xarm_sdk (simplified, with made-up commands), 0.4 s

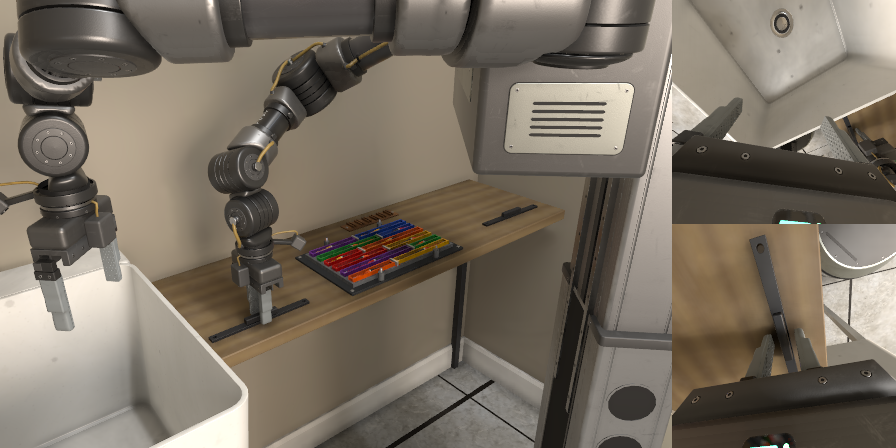R 474 -122 14, 0 0 -100, -70 71 0, 30. L 608 177 225, 0 0 -100, 0 -100 0, 110. Base. Camera 200 752 597, 13 -91 -41, -99 -13 -2
right.set_servo_cartesian([473.7, -121.9, 13.9, -179.9, 0.1, -135.2])
right.set_gripper_position(232)
left.set_servo_cartesian([608.4, 177.0, 225.2, -180.0, 0.0, 0.0])
left.set_gripper_position(850)
base.move(0.0, 0.0, 0.0)

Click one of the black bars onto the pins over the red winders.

right.set_servo_cartesian([473.2, -122.1, 13.7, -179.9, 0.1, -135.2])
right.set_gripper_position(0)
left.set_servo_cartesian([608.3, 176.6, 225.3, -180.0, 0.0, 0.0])
base.move(-0.3, 0.0, 0.0)
